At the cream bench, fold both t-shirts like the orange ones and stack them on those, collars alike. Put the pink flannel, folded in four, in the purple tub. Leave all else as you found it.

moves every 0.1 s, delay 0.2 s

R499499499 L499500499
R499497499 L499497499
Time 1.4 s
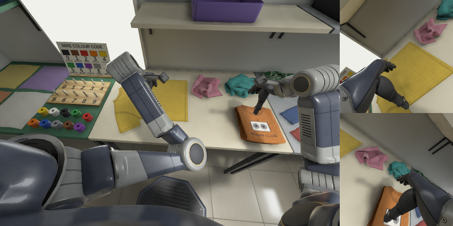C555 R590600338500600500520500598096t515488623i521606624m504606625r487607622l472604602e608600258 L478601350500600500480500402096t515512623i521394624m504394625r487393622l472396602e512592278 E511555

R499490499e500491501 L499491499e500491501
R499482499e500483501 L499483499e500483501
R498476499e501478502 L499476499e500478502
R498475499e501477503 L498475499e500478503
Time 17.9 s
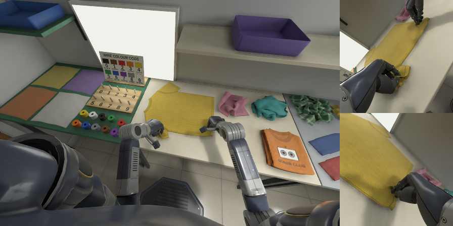C555 R557657333501600503503497600000t514558619i522554627m503550626r488547622l473549609e573628233 L483657326502600503440503420000t517448618i524439626m503446624r488449622l472446609e468625231 E511555

Rt507524483i497477488 Lm502510495
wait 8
Rt507521485
R499500498500499500500t506518487i497481490m502490494r500501500l500501500
R499498498499496500500t504503498i498491495m501497497r500504500l499504500
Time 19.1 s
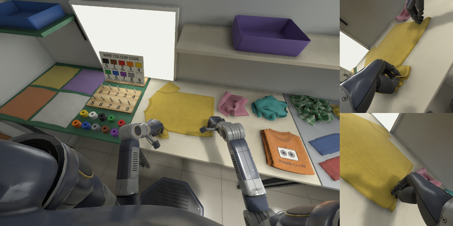C555 R557657333501600503503497600000t513562617i522549625m503547625r488547622l473549609e573628233 L483657326502600503440503420000t517448618i525440626m504446624r488449622l473447609e468625231 E511555

R499495499499494500500t502482506i499504500m500506500r499511501l499509501
R499492499499491500500t502475507i500509501m500509500r500511501l499511501
R498490499499488500500t502475507i500509501m500509501r500508500l500509500
R499490499499486500500t501473508i500511501m500510501r500506499
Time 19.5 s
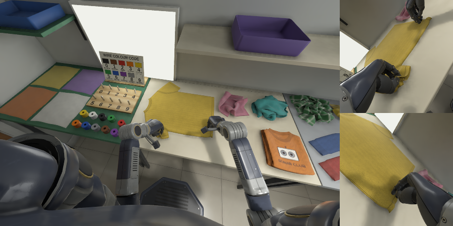C555 R557656333500600501496499600000t513560617i522551624m503549624r487554622l472555610e575627233 L483657326502600503440503420000t517448618i525440626m504446624r488449622l473447609e468625231 E511555

R499492498499485500500t501473508m500511502r500505499l501505499
R498495497499485500500t500471508i502515504m500512502r500505500l501506500
R497498497500485500500t500469508i501516505m500513503r500505500l500506500
R496499497500485500500t499468509i502518506m500513504r500505500l500505500
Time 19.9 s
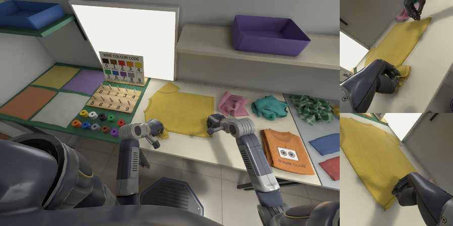C555 R556652332501600500475500597000t514558614i522550621m503552622r487562621l472563609e584624236 L483657326502600503440503420000t517448618i525440626m504446624r488449622l473447609e468625231 E511555

R496499496500485500500t499471507i501515504m500512503r500504500l500504500
R496499495500485501500t500489502i500506501m501507501r500504500l500504500
R496499495500485501500t501493500i499505499m501506500r500505500l500505500
R495499496500484500500t501496501m500504500l500504500e515490507
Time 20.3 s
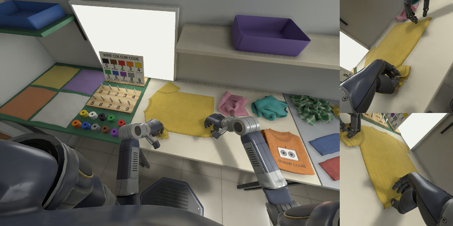C555 R555652331501600500453500589026t513526622i523568627m503567625r487568622l472570609e589621238 L483657326502600503440503420000t517448618i525440626m504446624r488449622l473447609e468625231 E511555

R495499495500484500500t501495501i499505499m500505500r500505500l500505500
R495499495500485500500r500503500
R495499495500485500500t501496501i499504499m500504500r500504500l500504500
R495499495500485500500l500503500
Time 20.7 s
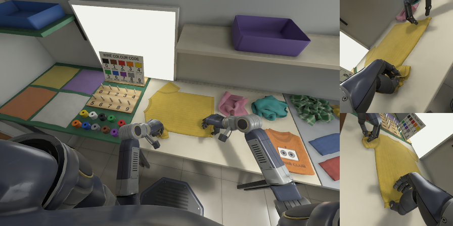C555 R553651329500600500434500575038t514520624i522573626m504573626r487574622l472575609e595618240 L483657326502600503440503420000t517448618i525440626m504446624r488449622l473447609e468625231 E511555

R495499496500485500500t501496501i499504500m500504500r500504500l500505500
R495500496500485500500t500497500
R495500496500484500500t500496500i500505500m500505500r500505500l500505500
R496500497500484500500
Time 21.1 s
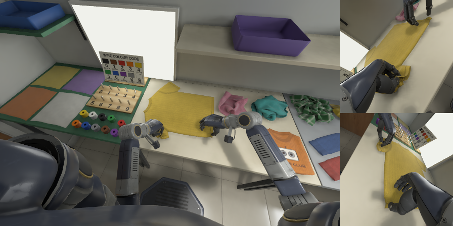C555 R551651327500600500418500558047t515516625i521578626m504577626r487578622l472580609e598615243 L483657326502600503440503420000t517448618i525440626m504446624r488449622l473447609e468625231 E511555

R497502497499486500500t500496500i500504500m500505500r500505500l500504500
R497504498500488500500r500503500
R498505498500490500500t500497500i500503500m500503500r500503500l500502500
R498504499500493500500
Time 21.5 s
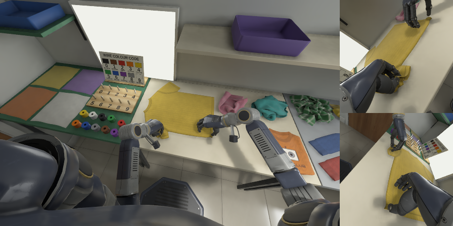C555 R550652326500600500407501538056t515512625i521582626m504582626r487583622l472586609e601612248 L483657326502600503440503420000t517448618i525440626m504446624r488449622l473447609e468625231 E511555

R499502499500496500500
R499501499
hold
hold
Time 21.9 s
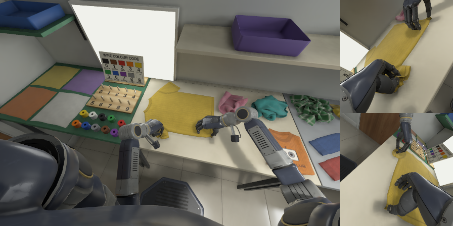C555 R549654326500600500404500529060t515510625i521585626m504584626r487585622l472587609e601611250 L483657326502600503440503420000t517448618i525440626m504446624r488449622l473447609e468625231 E511555

hold
R499501500500499500500
R498502500500497500500
R497504501500496500500
R496505502500495500500e502496508
R496505502500495500500
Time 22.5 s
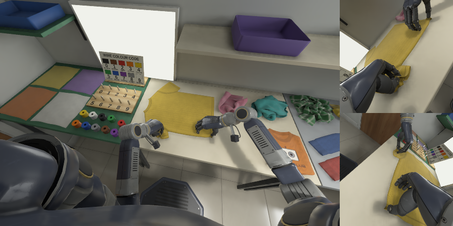C555 R549654326500600500404500527060t515510625i521585626m504584626r487585622l472587609e601611251 L483657326502600503440503420000t517448618i525440626m504446624r488449622l473447609e468625231 E511555

R496505501500495500500
R497504501500496500500
R498503501500497500500
R498503500
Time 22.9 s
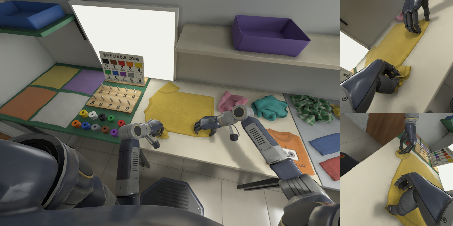C555 R547657327500600499402500520060t515510625i521585626m504584625r487585622l472587609e601610254 L483657326502600503440503420000t517448618i525440626m504446624r488449622l473447609e468625231 E511555

Rm500502500
R499503499
hold
Rt499503500i500498500m500499501r500497500l501498500
R499503499500500501500t500510499i500495499m500498500r500494500l501494500
R499504499501500502500t501523497i500489499m500494499
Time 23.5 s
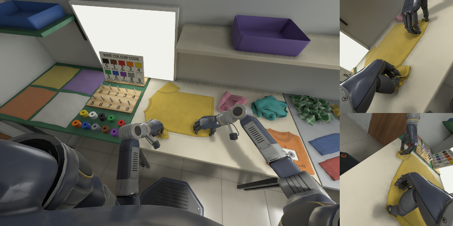C555 R547657328500600500401500517061t516508625i521584626m504584625r487585622l472587609e601609256 L483657326502600503440503420000t517448618i525440626m504445624r488449622l473447609e468625231 E511555

R499504499t503538491i499481497m500490498r500495500l500495500
R498504499t504542487i499478496m500486498r500495500l500495500
R498502500t502525492m500487499r500491500l500492500
R499501500t500507499i500491499r500491500l500492500
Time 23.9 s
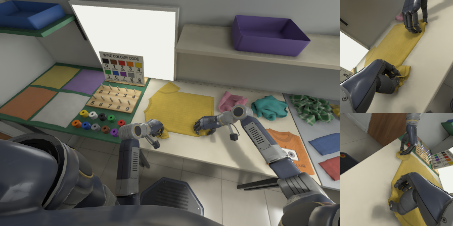C555 R547657328499600501401499517032t516528622i521573624m504578624r487579622l473581609e601610255 L483657326502600503440503420000t517448618i525440626m504445624r488449622l473447609e468625231 E511555

R499501499t499494504i500498501m500498501r500495500l500496500
R498501499t498483507i501504502m500503502r501500500l499500500
R498501500499500500500t497475507i501509502m500506502r500503500l500502500
Rt498479505i501510502m500506502l500502500
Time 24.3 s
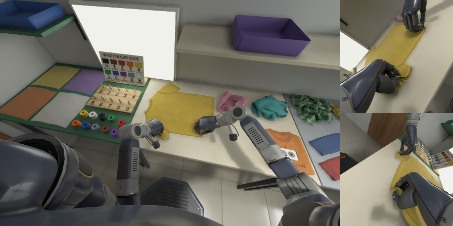C555 R546657328498600501401498517002t518547617i520563623m504566623r487570622l473572609e600610255 L483657326502600503440503420000t517448618i525440626m504445624r488449622l473447609e468625231 E511555

R499502499500500500500i501510502m500506502
Rt500490502i500507501
Rt500491501m500503501
Rt500496501i500501500m500501500r500497500l500497500
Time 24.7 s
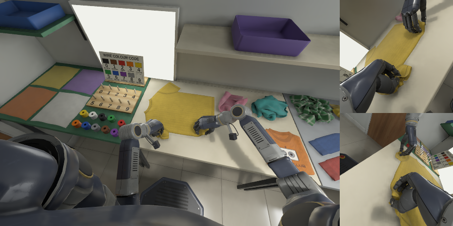C555 R546657328497600500401497517029t515527623i521571625m504571625r487572622l473574609e600610256 L483657326502600503440503420000t517448618i525440626m504445624r488449622l473447609e468625231 E511555

Rt500504499i500495499m500498499r500494500l500494500
Rt501513498i500491499m500496499
R499503499t502522494i500487497m500494498
Rt503527491i499486496m500493498
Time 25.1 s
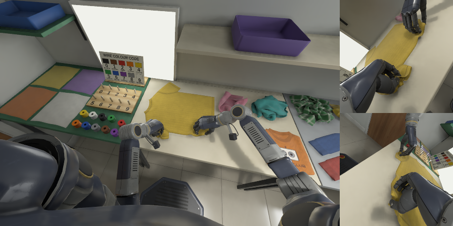C555 R546657328498600500401498517033t515524624i521573625m504572625r487570622l472571609e600610256 L483657326502600503440503420000t517448618i525440626m504445624r488449622l473447609e468625231 E511555

Rt503523490i499486496m500492498r500498500l500498500
R499501500t501509497i500493499m500495500r500497500l500497500
Rt500504499r500496500l500496500
Rt500504500m500498501r500496500l500496500
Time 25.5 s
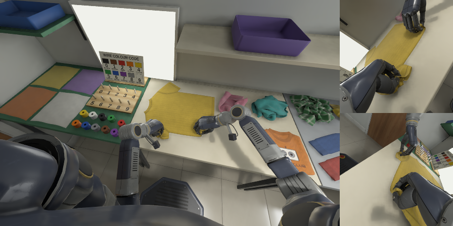C555 R545657328497600500401497517000t517547618i520561623m504564623r487566622l472568610e600610255 L483657326502600503440503420000t517448618i525440626m504445624r488449622l473447609e468625231 E511555

R499502499t500505499i500493498m500497500r500496500l500496500
Rr500497500
R498502499t501509496i499491497m500496499r500497500l500498500
Rt502515493i499487496m500494498l500498500
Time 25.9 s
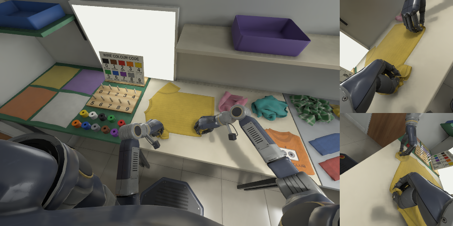C555 R545657328497600500401497517000t516547619i521560624m504562624r487561622l472563610e600610256 L483657326502600503440503420000t517448618i525440626m504445624r488449622l473447609e468625231 E511555

hold
R499502500t503520489i499484494m501493498r500499500
R498502500t504525485i499481492m501491497r500499500l500499500
Rt504527484i499480492m501490497
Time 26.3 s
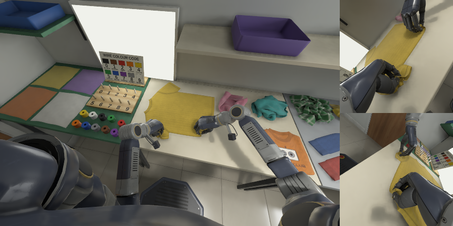C555 R545657328497600500401497517000t516546620i521560624m504560624r487558622l472560610e600610256 L483657326502600503440503420000t517448618i525440626m504445624r488449622l473447609e468625231 E511555

Ri500479491m500490496r500499500l500499500
R498502499t505527483r500498500l500499500
Rt505528483i500478491m501489496l500498500
Rr500498500
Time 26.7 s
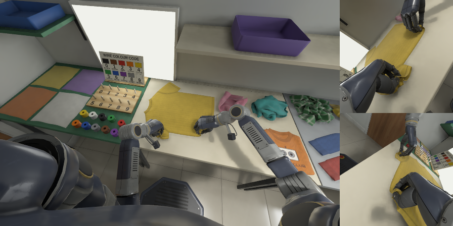C555 R544657328497600500401497517000t516547620i521560625m504559624r487557622l472559610e600610256 L483657326502600503440503420000t517448618i525440626m504445624r488449622l473447609e468625231 E511555

Ri499477490
Rt505527483r500499500l501499500
Rt504528483i501475490m501491496r500499500
Rr500499500l500498500
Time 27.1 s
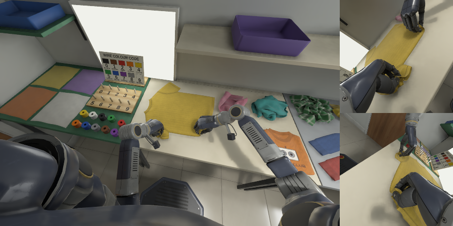C555 R544657328497600501402497517000t519549620i523561625m504556624r487555622l472557609e600611256 L483657326502600503440503420000t517448618i525440626m504445624r488449622l473447609e468625231 E511555

Rm500492496r500499500
Rm500491496r500499500
Rt503526483r500499500
Ri497475489
Rr500499500
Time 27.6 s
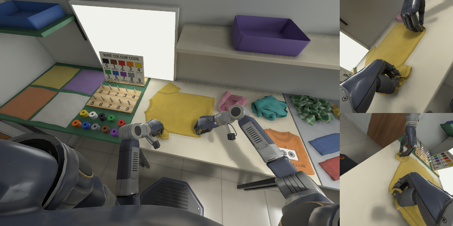C555 R544657328497600500401497517000t517551619i523560625m504556623r487554622l472555610e600610256 L483657326502600503440503420000t517448618i525440626m504445624r488449622l473447609e468625231 E511555

hold
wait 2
R500501500 L500498500
R501498501500500498500 L500494502499499501500
R500494501499500498500l500499500 L500489504
